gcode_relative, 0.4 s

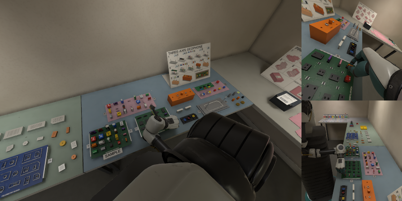R 232 -393 35, 11 -24 -96, -40 -90 18, 0, tips 16 43 123, 16 56 126, 7 45 63, -10 43 56, -22 42 51. Base. Head -41 52. Camera 46 -51 737, 47 -41 -78, -66 -75 0

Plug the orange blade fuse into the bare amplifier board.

G91 G1 X4.1 Y-0.9 Z-0.7
